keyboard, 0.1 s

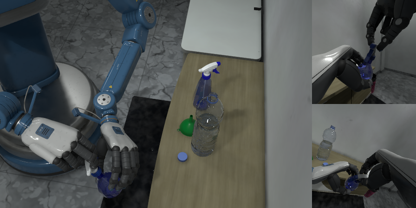R -202 912 503, 44 89 -10, 79 -44 -43, 15, tips 12 48 176, 32 77 174, 10 92 180, -15 61 79, -31 59 72. L -154 1027 486, -16 53 -83, -64 59 50, 65, tips 23 -22 176, 30 -108 178, 5 -110 178, -18 -104 172, -39 -106 155. Camera 1151, 0 79 61, 100 0 0

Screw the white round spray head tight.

R> a3 r3 k2 q4 j1 z2 thumb 0 -2 0 index 0 2 0 middle 0 1 0 L> x15 thumb -1 -1 -1 middle 0 -1 -1
